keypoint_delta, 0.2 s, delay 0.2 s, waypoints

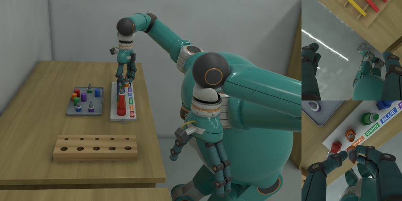R -81 508 1342, 1 100 6, 55 -6 84, 15, tips 0 -17 145, 12 16 146, -12 16 147. L 128 439 618, 0 100 0, -65 0 76, 126, tips 0 75 145, 12 -74 147, -12 -74 147. Base. Camera 653, 2 40 91, 100 -5 0

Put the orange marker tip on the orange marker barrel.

R484505512513499506495501484t500511496i500493498m500491497 L500500500 B500500500
